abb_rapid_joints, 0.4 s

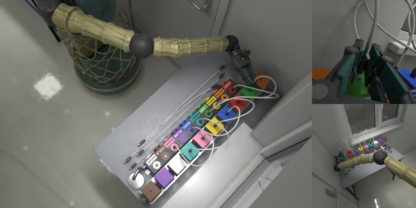R joints 99 -11 59 55 25 83 111, 1048 182 211, 91 -42 0, -42 -91 0, 14. Torso joints 562. Base. Camera 1115 -549 1630, -23 22 -95, 74 67 -2
MoveAbsJ [98.7,-11.0,58.6,54.9,24.8,83.5,111.2], vmax, fine, tool0;
g_MoveTo 13.9;
Set_torso [562.3];
Set_base [0.0,0.0,0.0];

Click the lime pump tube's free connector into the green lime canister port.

MoveAbsJ [98.3,-10.8,58.4,53.3,24.7,81.7,110.5], vmax, fine, tool0;
g_MoveTo 0.2;
